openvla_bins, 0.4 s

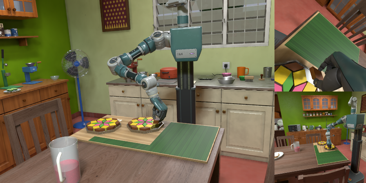R 120 161 1356, -22 91 35, 87 35 -36, 11, tips 15 28 125, 15 64 126, 6 44 72, -10 41 64, -22 39 58. Base. Camera 1302, -6 -97 -22

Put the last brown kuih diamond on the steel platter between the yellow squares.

128 139 133 130 126 127 20 128 128 128 128 128 128 128 128 128 128 128 128 128 128 128 128 128 128
